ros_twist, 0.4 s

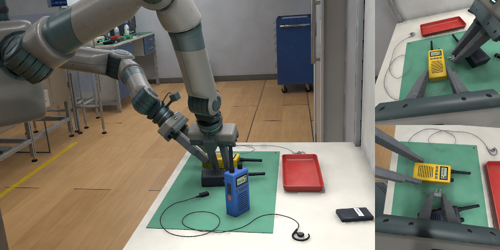R 514 -455 839, 34 25 -90, 60 -80 1, 24. L 529 -358 855, 48 -55 -68, -75 -66 0, 55. Camera -199 -1467 1336, 49 83 -27, 84 -53 -8

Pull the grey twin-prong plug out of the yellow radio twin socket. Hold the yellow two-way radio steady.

right_twist: {linear: {x: -0.003, y: 0.002, z: -0.001}, angular: {x: 0.01, y: 0.00, z: 0.02}}
right_gripper: {position: 0.040}
left_twist: {linear: {x: 0.003, y: -0.002, z: 0.025}, angular: {x: 0.00, y: 0.00, z: 0.00}}
left_gripper: {position: 0.072}
